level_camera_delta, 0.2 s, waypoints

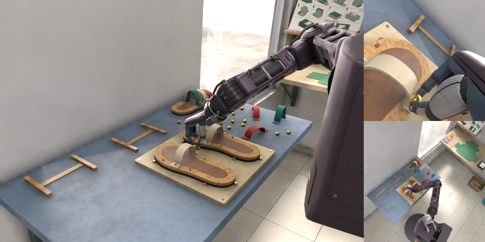R 43 459 786, -2 100 0, -79 -2 61, 2, tips 14 28 105, 13 48 106, 5 37 58, -8 35 51, -18 34 46. Base. Camera 513, 1 44 90, 100 -2 0

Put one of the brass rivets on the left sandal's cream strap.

R501504500500500500498t500505499i501493498m500500500r500500500l500500500 B500500500
